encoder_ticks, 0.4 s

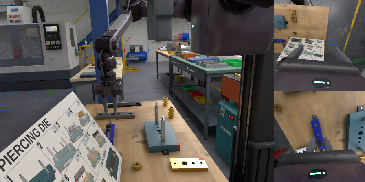R joints 97 30 -127 95 -56 3 71, 472 -163 120, -1 0 -100, -99 13 1, 30. L joints 15 136 -8 123 -71 42 119, 338 408 437, 0 -1 -100, 3 100 0, 110. Torso joints 924. Base. Camera 388 734 431, -4 -97 -25, -100 5 -4
3148,2392,604,3133,1409,2081,2859,30,2218,3594,1961,3442,1241,2530,3399,110,924,0,0,2048

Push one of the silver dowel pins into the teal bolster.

3072,2379,617,3069,1433,2048,2740,30,2219,3595,1962,3442,1239,2533,3397,110,922,0,0,2048
